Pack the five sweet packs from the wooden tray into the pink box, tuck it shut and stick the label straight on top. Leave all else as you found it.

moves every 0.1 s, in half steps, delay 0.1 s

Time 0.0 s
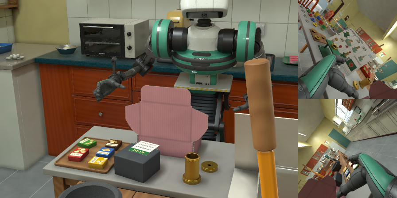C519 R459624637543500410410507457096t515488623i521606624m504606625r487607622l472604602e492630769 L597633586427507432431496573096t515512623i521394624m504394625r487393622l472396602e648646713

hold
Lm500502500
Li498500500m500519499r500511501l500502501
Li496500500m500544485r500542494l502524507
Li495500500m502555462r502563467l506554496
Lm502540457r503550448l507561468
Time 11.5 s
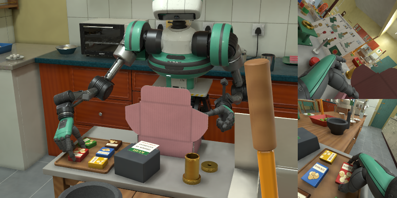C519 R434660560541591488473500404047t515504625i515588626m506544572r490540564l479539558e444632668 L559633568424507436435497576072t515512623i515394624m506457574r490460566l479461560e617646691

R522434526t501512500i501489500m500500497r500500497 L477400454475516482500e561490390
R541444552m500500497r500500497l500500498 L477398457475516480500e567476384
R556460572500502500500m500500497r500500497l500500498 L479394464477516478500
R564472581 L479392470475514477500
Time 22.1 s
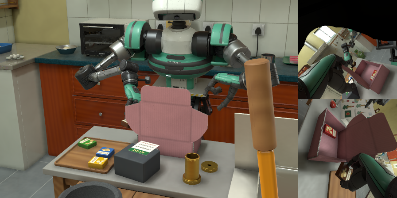C519 R484640588466591476557500418029t515517625i515576625m506545562r490542556l478542551e429621676 L556607553450584520556549433038t515490625i515417626m506457574r490460566l479461560e611599601

R548496490499538501500
R549496491500540500500
R548498493500540500500
R546498491500538500500
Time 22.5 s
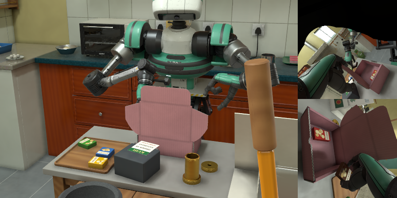C519 R493640586460591487531500405029t515517625i515576625m506545562r490543556l478542551e441625663 L556607553450584520556549433038t515490625i515417626m506457574r490460566l479461560e611599601

R546498491499538501500
R546498491501538501500
R546498491501538501500
R544500491500534500500
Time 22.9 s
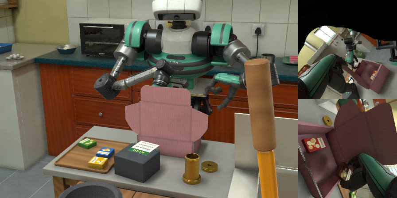C519 R504639585458591500500500400029t515517625i515576625m506545562r490543556l478542551e459626651 L556607553450584520556549433038t515490625i515417626m506457574r490460566l479461560e611599601

R542504493500530500500e540464458
R537518493499530501500e518434451
R534540490499534501500e523442458
R528568493500528500500e526472478
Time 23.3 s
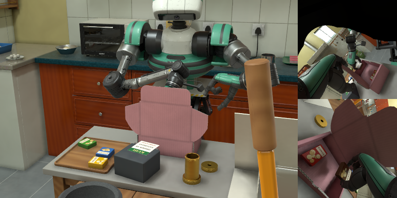C519 R511641583458591508480500402029t515517625i515576625m506545562r490543556l478542551e465619644 L556607553450584520556549433038t515490625i515417626m506457574r490460566l479461560e611599601

R517588499e515506498
R504582501e503520511
R499560501
R500530500
